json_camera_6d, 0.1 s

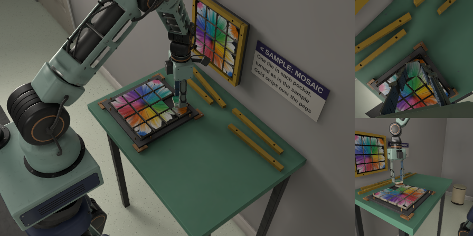R 10 -76 1347, 0 66 75, 25 73 -64, 46. Base. Camera 1035, 0 -66 -75
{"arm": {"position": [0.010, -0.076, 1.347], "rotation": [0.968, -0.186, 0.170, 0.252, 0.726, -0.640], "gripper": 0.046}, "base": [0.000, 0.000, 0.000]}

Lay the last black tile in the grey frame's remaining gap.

{"arm": {"position": [-0.010, -0.088, 1.362], "rotation": [0.864, -0.379, 0.333, 0.504, 0.654, -0.564], "gripper": 0.037}, "base": [0.000, 0.000, 0.000]}
